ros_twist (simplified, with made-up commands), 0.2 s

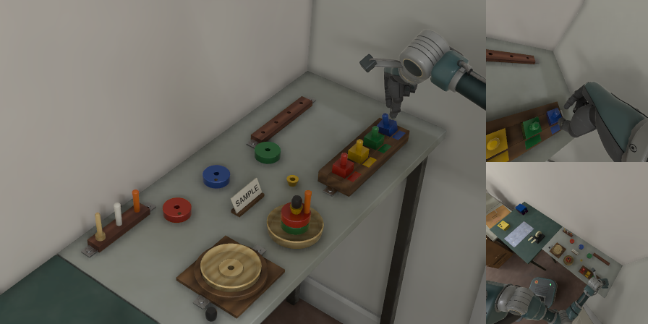R 248 -667 90, -1 -1 -100, 26 -96 1, 11, tips 15 29 124, 15 65 126, 6 44 74, -10 40 66, -21 39 60. Base. Camera 310 770 1077, 14 -76 -63, -98 -19 2

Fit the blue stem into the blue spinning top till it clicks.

twist: {linear: {x: 0.003, y: 0.003, z: 0.015}, angular: {x: 0.00, y: 0.00, z: 0.00}}
gripper: {position: 0.011}
thumb: {thumb_x: 0.000, thumb_y: 0.000, thumb_z: 0.000}
index: {index_x: 0.000, index_y: 0.000, index_z: 0.000}
middle: {middle_x: 0.000, middle_y: 0.000, middle_z: 0.000}
ring: {ring_x: 0.000, ring_y: 0.000, ring_z: 0.000}
little: {little_x: 0.000, little_y: 0.000, little_z: 0.000}
cmd_vel: {linear: {x: 0.000, y: 0.000}, angular: {z: 0.00}}
